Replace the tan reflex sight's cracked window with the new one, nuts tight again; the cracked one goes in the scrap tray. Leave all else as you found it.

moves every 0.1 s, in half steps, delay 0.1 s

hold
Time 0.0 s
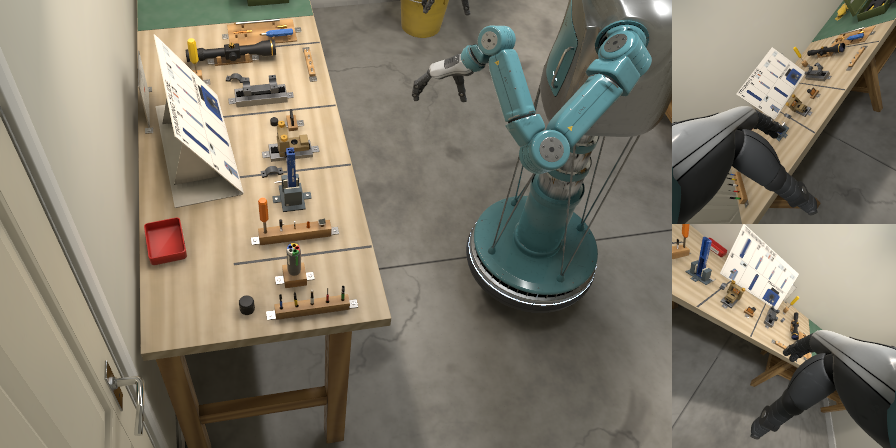C550 R578805701500600500401500510096t515488623i524605624m506606625e622770768 L567805610500600500599500490096t515512623i521394624m504394625e622796553

hold
Ri501500500
Ri502500500m501500500
Rm502500500
Rm502500500
hold
Ri501500500
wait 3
R501504497500498500500e500510500
R503512497500494500500e502528499
R505518496498492501500e506544500
R508524497498490501500e511558500
R509530501498488501500e517570500
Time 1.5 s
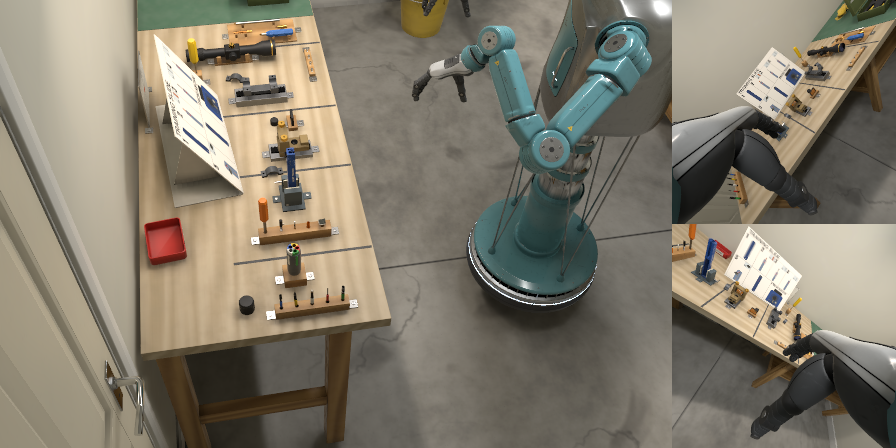C550 R579808700500600499400500506096t515488623i524605624m506606625e623778768 L567805610500600500599500490096t515512623i521394624m504394625e622796553

R508534506498490501500e523582500
R508536512498492501500e529584498
R510538518e535582498
R511538526500498500500e542578498
R511536530e546570499
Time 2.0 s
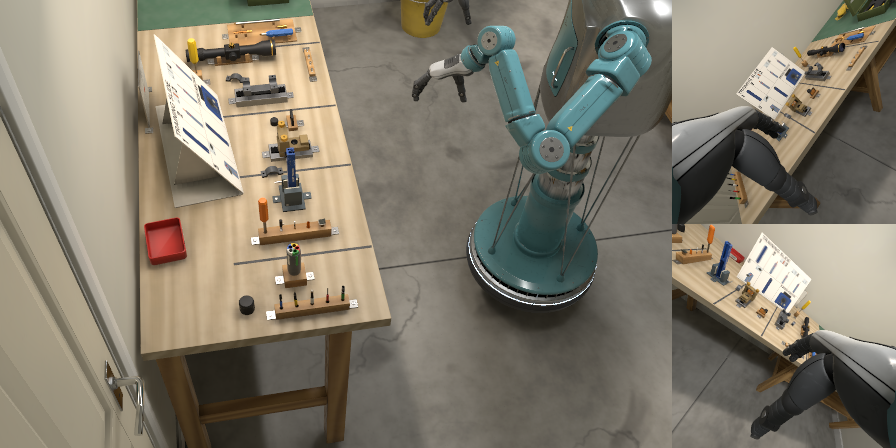C550 R582817703500600498400500499096t515488623i524605624m506606625e631799768 L567805610500600500599500490096t515512623i521394624m504394625e622796553

R511534532503502501500e544560499
R512530530504502501500e537546498
R510524524504502499500e529534498
R505514515e516518498
Re506506498
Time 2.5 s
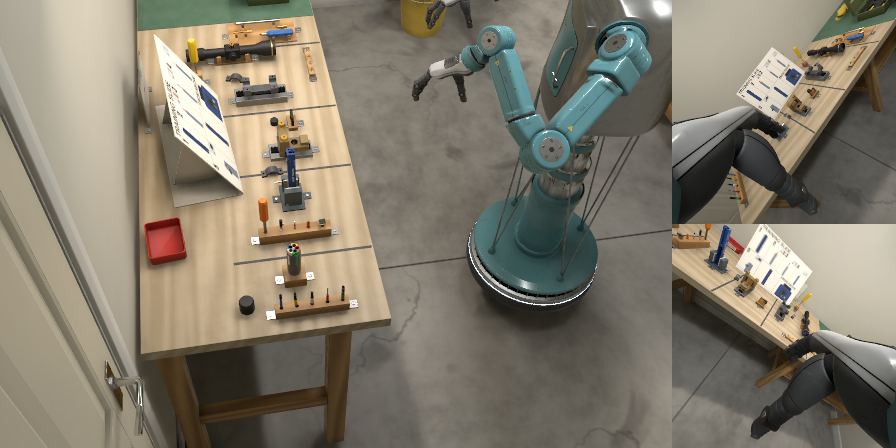C550 R584825710500600500400500500096t515488623i524605624m506606625e640811768 L567805610500600500599500490096t515512623i521394624m504394625e622796553

hold
hold
hold
B501500500
B506502502
B514505505
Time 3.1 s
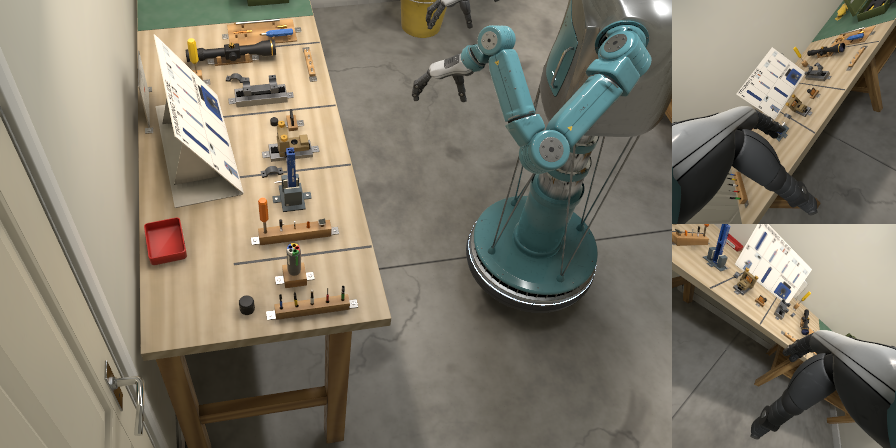C550 R584825711500600500400500500096t515488623i524605624m506606625e639811767 L567805609500600500599500490096t515512623i521394624m504394625e621796553

B523508508
B530511510
B536513512
B543515515
B549517517
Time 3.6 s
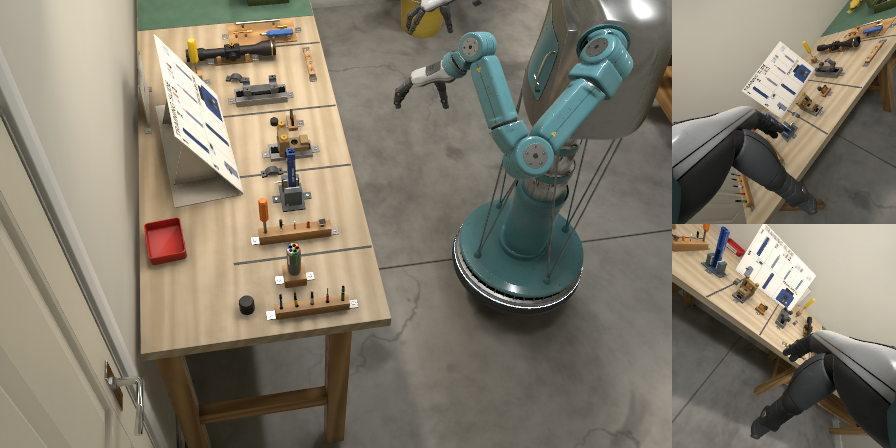C550 R567825703500600500400500496096t515488623i524605624m506606625e623811763 L554805601500600500600500493096t515512623i521394624m504394625e611796548

B553519518
B557521519
B561522521
B564523522
B565524522
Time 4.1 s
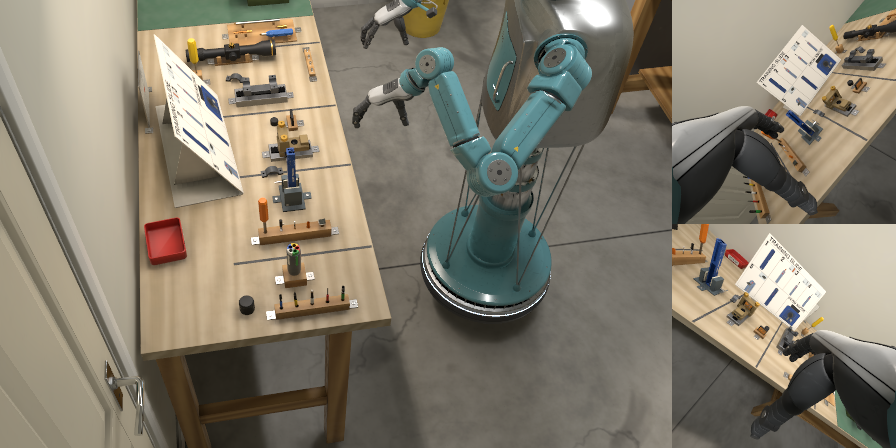C550 R528825683500600500401500488096t515488623i524605624m506606625e577811746 L523805581500600500600500502096t515512623i521394624m504394625e584796531

B565524522
B565524523
B564524522
B562523521
B559521520
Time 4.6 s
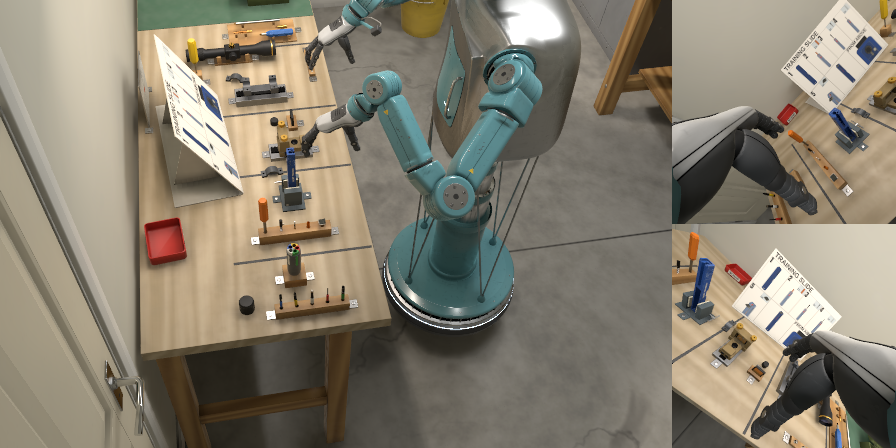C550 R490825659500600500402500480096t515488623i524605624m506606625e534811726 L494805557500600500599500510096t515512623i521394624m504394625e559796512

B555520519
B550518517
B545516516
B539514514
B533512511
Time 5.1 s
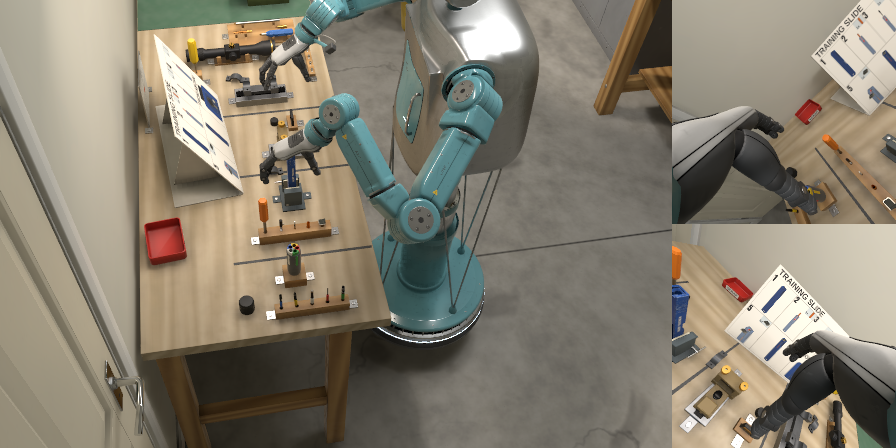C550 R463825639500600500404500473096t515488623i524605624m506606625e502811709 L474806537500600500599500516096t515512623i521394624m504394625e541796497

B525509508
B518506506
B510503504
hold
hold
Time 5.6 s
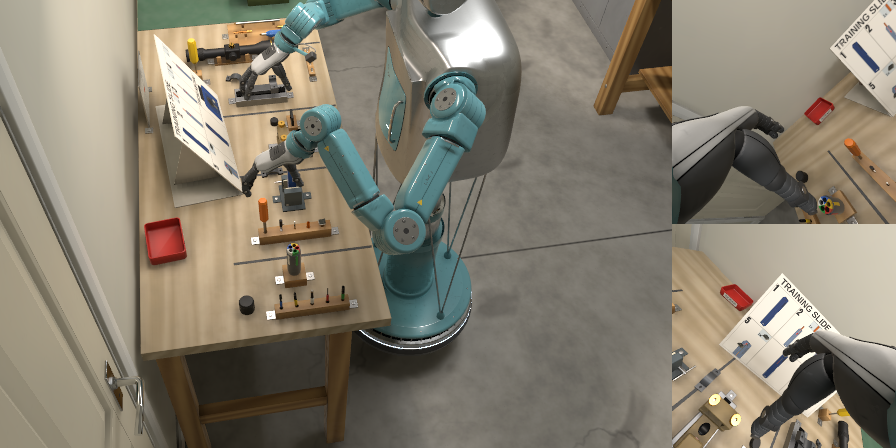C550 R455825633500600500404500471096t515488623i524605624m506606625e492811703 L467806531500600500598500518096t515512623i521394624m504394625e536796492

R508512497500502500500t500501500i500496501m500498500 B500500500
R513532489500504500500t500507501i500490501m500493500
R522560479500506500500t500512501i500486501m500488500
R531580474500508500500t500515501i500488500m500488500
R538590474500508500500t500513500i500489500m500488500
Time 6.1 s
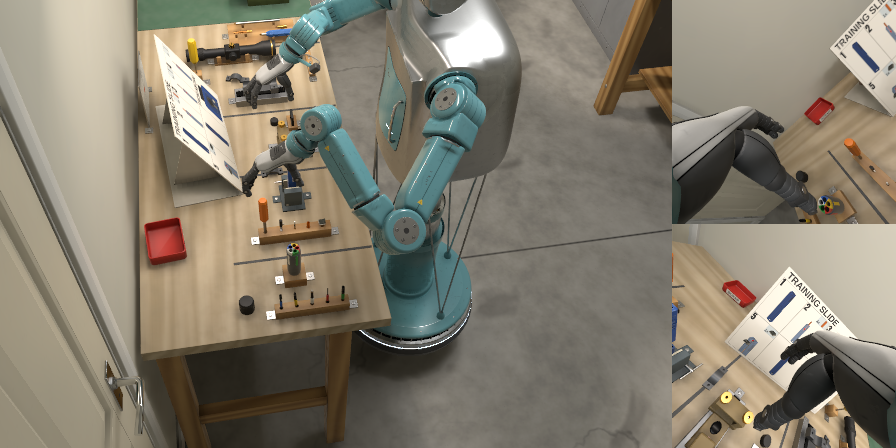C550 R459834630500600500403500475083t515497624i524593626m506597625e495814702 L467805531500600500598500518096t515512623i521394624m504394625e536796492

R537588472500508500500t500512500i500489500m500488500
R528568477500508500500t500513500i500488500m500488500
R518544485t500506500i500496500m500488500
R509522495500502500500t500504500i500495500m500495500
Rt500503500m500495500
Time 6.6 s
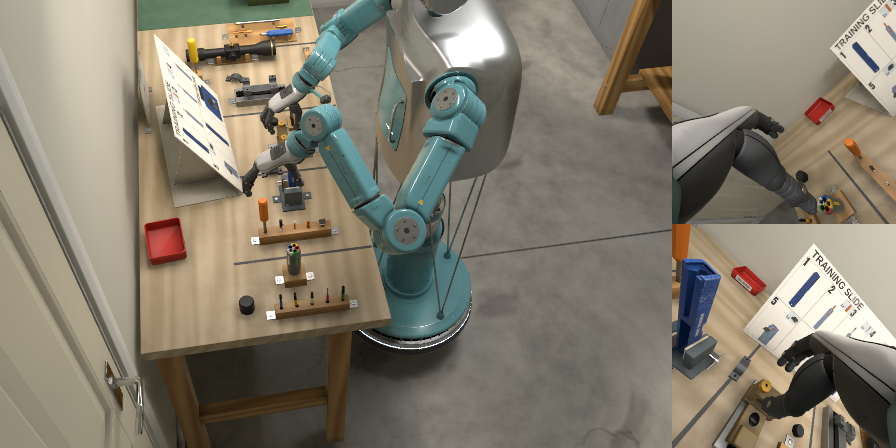C550 R466851624500600500402500481050t515513624i524579626m506579625e504824699 L468805531500600500598500518096t515512623i521394624m504394625e536796492

hold
Rt500503500i500497500
Rt501516498i499491499m500492498
R500500500t500503500i500498500m500498500
Rt500498500i500502500m500502500
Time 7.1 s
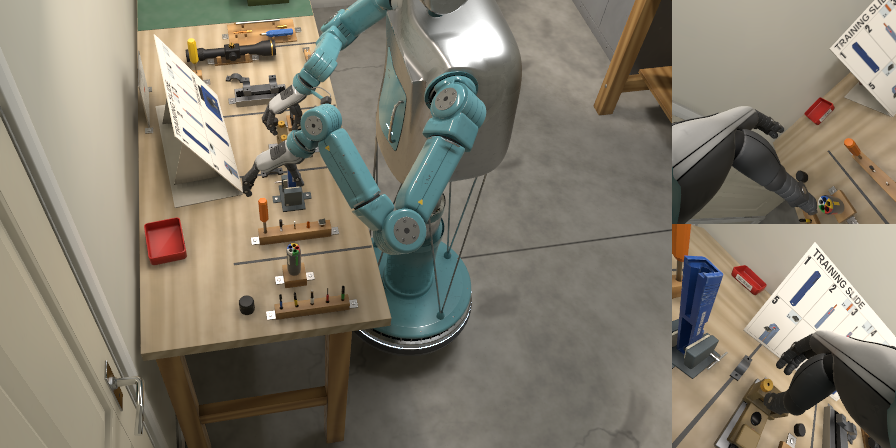C550 R466851624500600500402500481032t516524624i523571625m506572624e504824699 L468805531500600500598500518096t515512623i521394624m504394625e536796492

hold
Ri500503500
hold
hold
R500516500t500506500i500494500m500495500
R499532498t500512500i500488500m500489500
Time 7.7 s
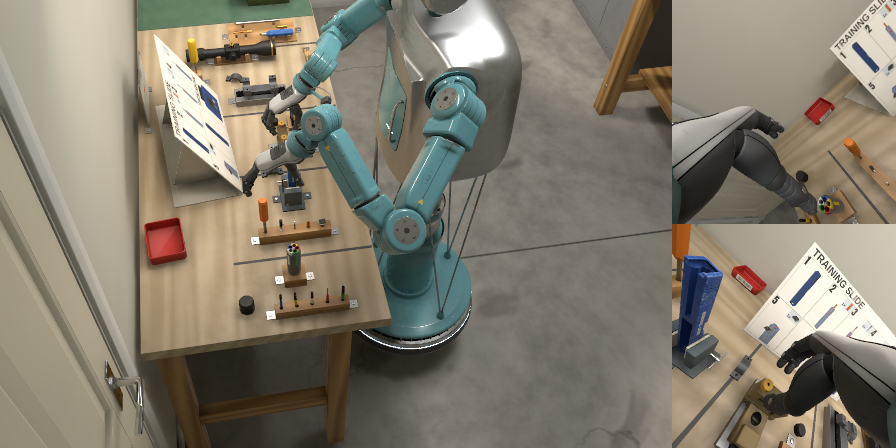C550 R466852624500600500402500481044t515517624i524576625m506577625e504824699 L468805531500600500598500518096t515512623i521394624m504394625e536796492

R500540500t500512500i500488500m500488500e509504507
R500536500t500511500i500492500m500488500
R498522501t500503500i500494500m500495500
Rt500503500m500496500
Rt500506498i499495499m500496499
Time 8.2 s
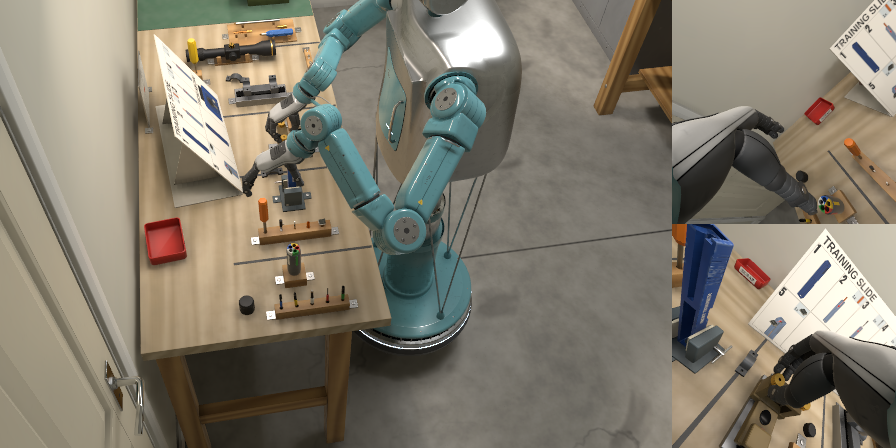C550 R466860624500600500402500481016t515531624i524562626m506562625e506825700 L468805531500600500598500518096t515512623i521394624m504394625e536796492

Rt502524491i498488495m500488495
Rt503528488i498486494m499487493
Rt502523491i498488495m499489495
R500498500501496502500t502521492i498489496
R500498500501488502500t502519493m500491496
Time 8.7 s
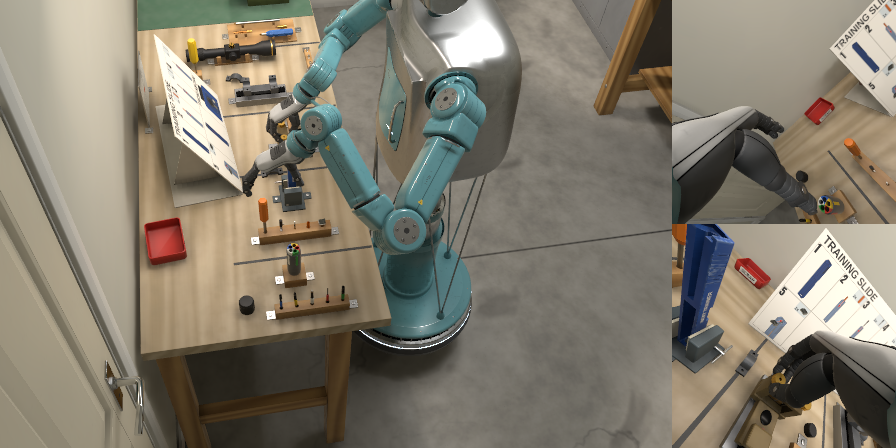C550 R466860624500600500402500480011t515534624i524560625m505559624e506825700 L468805531500600500598500518096t515512623i521394624m504394625e536796492

R500498500500472500500t502517494i498490497m500492497
R500498500500454500500t501515495i498491497m501493497
R500498500500432500500t501513496i499492498m501494498
R500500500499416498500t500511497i499493498m500495498
R501500502499406498500t500509497m500496498
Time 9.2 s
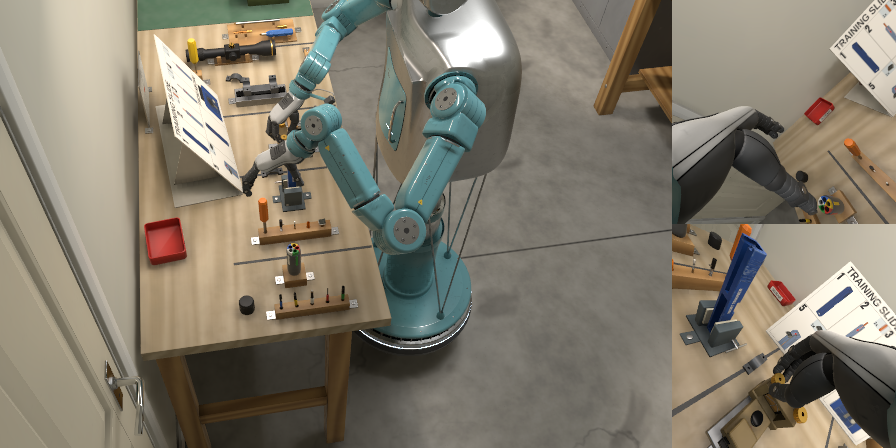C550 R466860624500600501423500436012t516533624i524560625m506560625e503816710 L468805531500600500598500518096t515512623i521394624m504394625e536796492

R503500501499400498500t500508497i499495498
R501500502499400498500t500508498
R500500500499402498500t501510497i499493498m500494498
R500500500498410501500t501517494i498490496m499491496
R502500499498420501500t502519493i498488496m499490496
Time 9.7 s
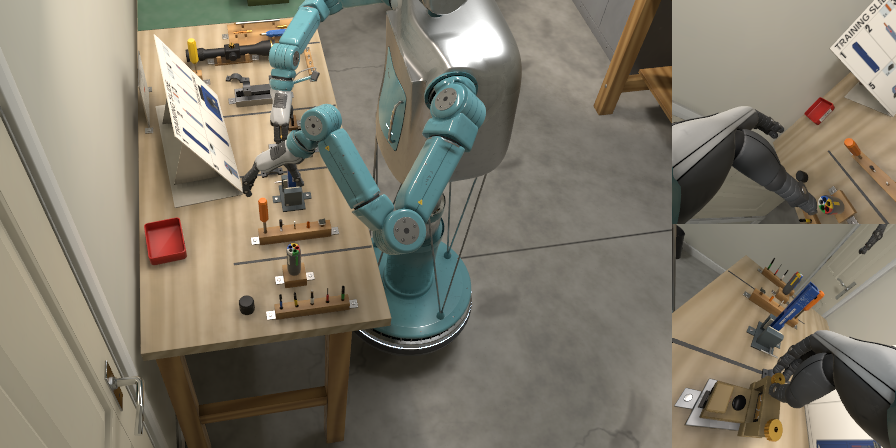C550 R465860624500600500499500400012t516533624i524561625m506560625e493803713 L468805531500600500598500518096t515512623i521394624m504394625e536796492

R502498499499448498500
R502498499499478498500t501518494
R503498501500494500500t501516495i498491497m500493497
Rt501511497i498493498m500495498
Rt501511497
